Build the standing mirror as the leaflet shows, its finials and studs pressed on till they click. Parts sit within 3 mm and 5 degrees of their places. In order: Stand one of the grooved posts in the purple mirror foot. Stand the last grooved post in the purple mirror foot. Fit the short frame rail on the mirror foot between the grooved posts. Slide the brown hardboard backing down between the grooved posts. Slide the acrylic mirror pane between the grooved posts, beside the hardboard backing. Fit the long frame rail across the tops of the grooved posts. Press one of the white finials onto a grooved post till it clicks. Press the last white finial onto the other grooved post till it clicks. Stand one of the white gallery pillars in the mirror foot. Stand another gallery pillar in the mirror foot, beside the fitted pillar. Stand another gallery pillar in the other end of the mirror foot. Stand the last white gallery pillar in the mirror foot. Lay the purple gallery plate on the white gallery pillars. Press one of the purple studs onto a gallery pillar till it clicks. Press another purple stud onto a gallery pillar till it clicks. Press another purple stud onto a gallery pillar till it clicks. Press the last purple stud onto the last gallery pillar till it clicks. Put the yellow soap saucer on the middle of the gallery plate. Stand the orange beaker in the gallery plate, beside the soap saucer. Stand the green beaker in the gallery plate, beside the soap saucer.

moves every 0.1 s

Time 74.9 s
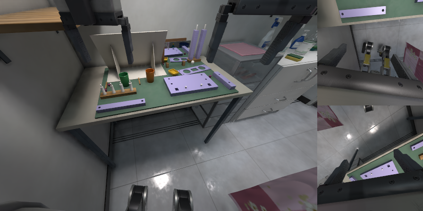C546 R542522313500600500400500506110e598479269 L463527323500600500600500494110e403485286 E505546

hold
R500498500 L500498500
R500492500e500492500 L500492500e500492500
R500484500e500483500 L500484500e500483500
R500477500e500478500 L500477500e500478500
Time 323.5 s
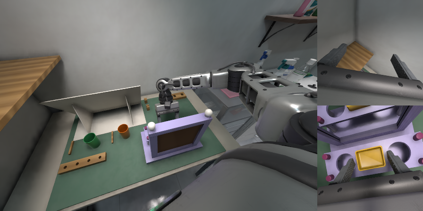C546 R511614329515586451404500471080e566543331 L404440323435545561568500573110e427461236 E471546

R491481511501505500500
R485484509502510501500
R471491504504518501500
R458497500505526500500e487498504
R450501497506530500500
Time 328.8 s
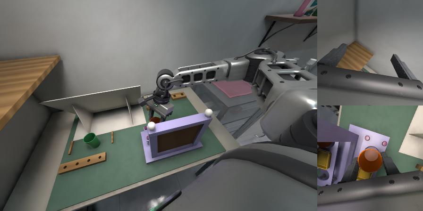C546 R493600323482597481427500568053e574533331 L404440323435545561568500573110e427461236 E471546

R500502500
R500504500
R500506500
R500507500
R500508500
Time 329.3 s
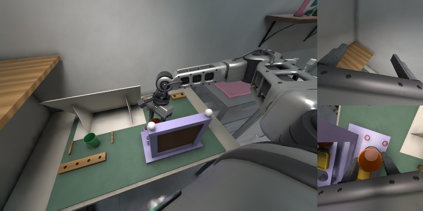C546 R493602323483597481427501568053e573534331 L404440323435545561568500573110e427461236 E471546

R500514500
R500520500
R500523500
R500523500
R500517500
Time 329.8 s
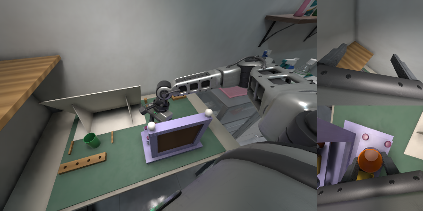C546 R493613323483597481427501568053e571538331 L404440323435545561568500573110e427461236 E471546

R500511500
R500506500
hold
hold
R500492500
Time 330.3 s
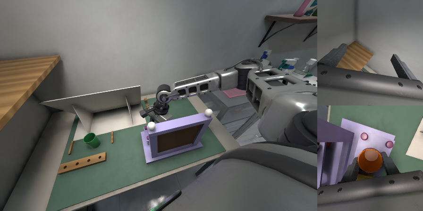C546 R493616323483597481427500568053e571540331 L404440323435545561568500573110e427461236 E471546

R500484500
R500480500
R500479500
R500479500e502487501
R500480500e502487501
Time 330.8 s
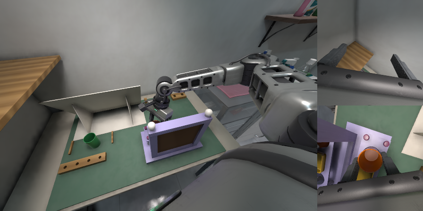C546 R493606323483597481427500568053e572535331 L404440323435545561568500573110e427461236 E471546

R500483500e502493500
R500487500500500500500
R500492500
hold
hold
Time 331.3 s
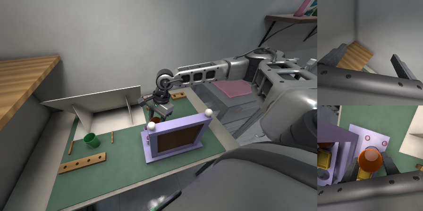C546 R493600323483597481427500568053e573532331 L404440323435545561568500573110e427461236 E471546

hold
R500501500
R500503500
R500504500
R500505500
R500506500
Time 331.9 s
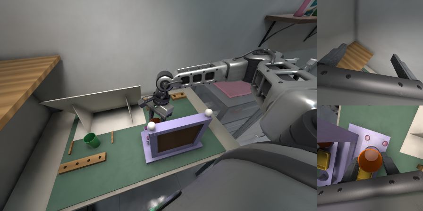C546 R493602323483597481427500568053e573533331 L404440323435545561568500573110e427461236 E471546

R500508500
R500514500
R500520500
R500523500
R500523500
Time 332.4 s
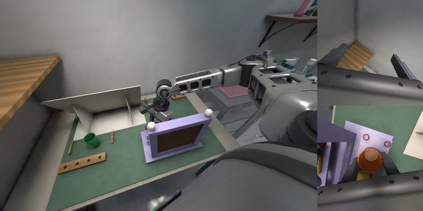C546 R493611323483597481427501568053e572537331 L404440323435545561568500573110e427461236 E471546

R500518500
R500512500
hold
R500501500
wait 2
R500500500500500500516
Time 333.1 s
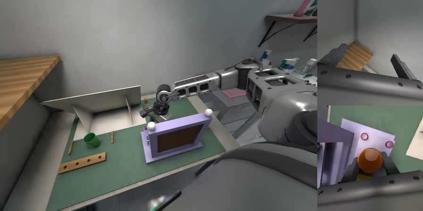C546 R493616323483597481427500568053e571539331 L404440323435545561568500573110e427461236 E471546

hold
hold
hold
R501495501
R503485503
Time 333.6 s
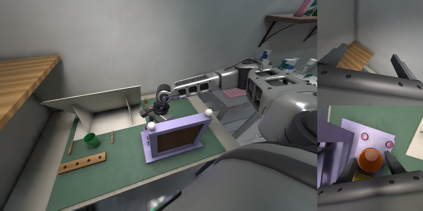C546 R493615323483597481427500568069e571539331 L404440323435545561568500573110e427461236 E471546

R502478504501498499500
R497478503502494499500
R485484500503487498500
R471493498505480496500e460495513
R459499495508474495500e443496514
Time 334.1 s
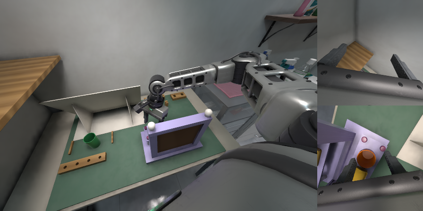C546 R487606324490598484415500553069e563535334 L404440323435545561568500573110e426461236 E471546

R453503494510470495500e436497510
R450505494510469496516
R449504494510469498500
R448504494511469500500
R447504494511468501500
